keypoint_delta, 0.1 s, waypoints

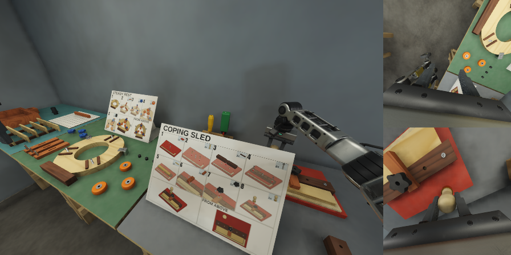R 390 391 479, 0 100 0, -75 0 66, 36. L -427 160 205, 0 100 0, 22 0 98, 58. Base. Head -17 29. Camera 484, 0 48 88, 100 0 0

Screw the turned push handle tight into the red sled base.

R500505500493500507507500494 L498500499503499500503500500 B500500500 E501500
